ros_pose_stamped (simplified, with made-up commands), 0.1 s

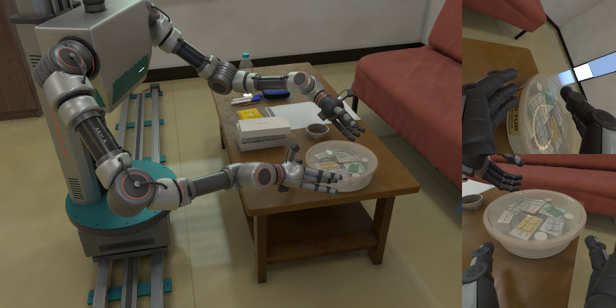R 729 -73 477, 66 68 -32, 74 -67 8, 126, tips 0 -76 145, 23 103 129, 0 74 147, -23 100 131. L 844 144 517, 70 -64 -32, -21 -61 76, 61, tips 0 40 145, 23 -38 147, 0 -38 147, -23 -38 147. Base. Camera 763 -1158 1226, -22 81 -54, 97 24 -5
right_pose: {position: {x: 0.7290, y: -0.0729, z: 0.4770}, orientation: {x: -0.733, y: -0.351, z: -0.546, w: 0.205}}
right_gripper: {position: 0.1261}
right_thumb: {thumb_x: 0.0000, thumb_y: -0.0755, thumb_z: 0.1450}
right_index: {index_x: 0.0230, index_y: 0.1027, index_z: 0.1289}
right_middle: {middle_x: 0.0000, middle_y: 0.0737, middle_z: 0.1467}
right_ring: {ring_x: -0.0230, ring_y: 0.1004, ring_z: 0.1312}
left_pose: {position: {x: 0.8443, y: 0.1437, z: 0.5167}, orientation: {x: 0.808, y: 0.081, z: 0.390, w: 0.434}}
left_gripper: {position: 0.0610}
left_thumb: {thumb_x: 0.0000, thumb_y: 0.0403, thumb_z: 0.1451}
left_index: {index_x: 0.0230, index_y: -0.0385, index_z: 0.1468}
left_middle: {middle_x: 0.0000, middle_y: -0.0385, middle_z: 0.1468}
left_ring: {ring_x: -0.0230, ring_y: -0.0385, ring_z: 0.1468}
base: {forward: 0.0000, left: 0.0000, turn_left: 0.000}

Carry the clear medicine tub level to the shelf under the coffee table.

right_pose: {position: {x: 0.7358, y: -0.0691, z: 0.4502}, orientation: {x: -0.733, y: -0.350, z: -0.547, w: 0.204}}
right_thumb: {thumb_x: 0.0000, thumb_y: -0.0753, thumb_z: 0.1451}
right_index: {index_x: 0.0230, index_y: 0.1022, index_z: 0.1295}
right_middle: {middle_x: 0.0000, middle_y: 0.0736, middle_z: 0.1468}
right_ring: {ring_x: -0.0230, ring_y: 0.1033, ring_z: 0.1284}
left_pose: {position: {x: 0.8438, y: 0.1402, z: 0.4902}, orientation: {x: 0.808, y: 0.082, z: 0.390, w: 0.433}}
left_thumb: {thumb_x: 0.0000, thumb_y: 0.0399, thumb_z: 0.1451}
left_index: {index_x: 0.0230, index_y: -0.0387, index_z: 0.1469}
left_middle: {middle_x: 0.0000, middle_y: -0.0387, middle_z: 0.1469}
left_ring: {ring_x: -0.0230, ring_y: -0.0387, ring_z: 0.1469}
